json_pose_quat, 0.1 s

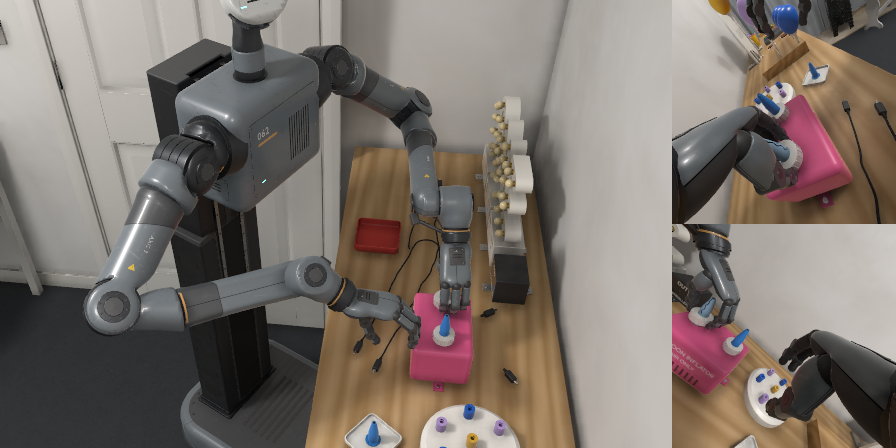R 484 -135 222, 33 7 -94, 81 49 32, 55, tips 17 11 124, 27 82 125, 6 83 125, -16 83 121. L 490 93 126, -2 1 -100, -59 81 2, 36, tips 15 -20 123, 26 -73 125, 6 -72 124, -14 -67 121. Base. Camera 890 -937 1284, -42 63 -66, 83 56 0
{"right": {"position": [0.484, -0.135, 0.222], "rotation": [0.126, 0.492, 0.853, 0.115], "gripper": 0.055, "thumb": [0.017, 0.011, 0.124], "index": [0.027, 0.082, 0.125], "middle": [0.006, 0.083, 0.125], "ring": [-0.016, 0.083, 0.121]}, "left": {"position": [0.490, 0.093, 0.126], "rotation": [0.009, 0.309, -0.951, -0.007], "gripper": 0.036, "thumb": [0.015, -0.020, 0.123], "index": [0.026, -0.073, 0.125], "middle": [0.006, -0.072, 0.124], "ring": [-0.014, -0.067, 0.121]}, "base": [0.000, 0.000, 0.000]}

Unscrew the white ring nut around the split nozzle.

{"right": {"position": [0.484, -0.136, 0.222], "middle": [0.006, 0.082, 0.125]}, "left": {"position": [0.489, 0.090, 0.125], "rotation": [0.006, 0.522, -0.853, -0.006], "gripper": 0.021, "thumb": [0.021, -0.041, 0.118], "index": [0.025, -0.059, 0.122], "middle": [0.006, -0.065, 0.122], "ring": [-0.015, -0.067, 0.121]}}
